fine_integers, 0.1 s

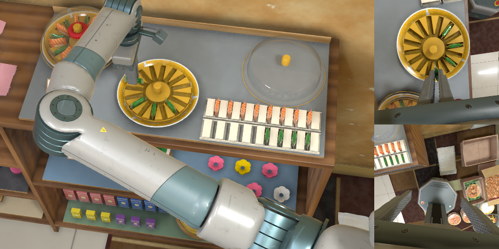R 356 64 1145, 0 0 -100, 0 -100 0, 128. L 374 733 923, 0 0 -100, -94 -33 0, 9. Base. Camera -352 167 2213, 44 25 -86, 47 -88 -1
35630,6441,114497,31397,0,-41,12800,37444,73262,92293,-25628,18107,-12,939,0,0,0

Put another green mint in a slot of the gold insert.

35628,6440,114497,31401,1,-45,12800,37485,73238,89574,-25643,18071,-38,703,-3,-1,2
